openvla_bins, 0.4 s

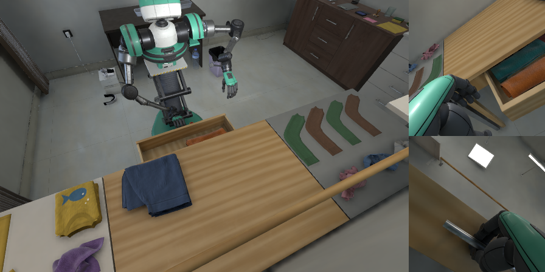R -134 -39 1320, 38 91 -16, 18 -24 -95, 0, tips 14 43 122, 21 49 122, 5 49 121, -12 48 120, -27 53 108. L 143 -278 1257, -7 68 73, -41 -68 60, 56, tips 15 -11 124, 21 -82 126, 4 -82 125, -12 -82 122, -28 -85 109. Base. Camera 1738, 1 -61 -80

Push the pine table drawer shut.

128 128 128 128 128 128 0 128 128 128 128 128 128 128 128 128 128 127 128 128 128 128 128 128 128 128 128 128 150 128 128 128 128 128 128 128 128 128 128 128 128 128 128 128 139 128 128
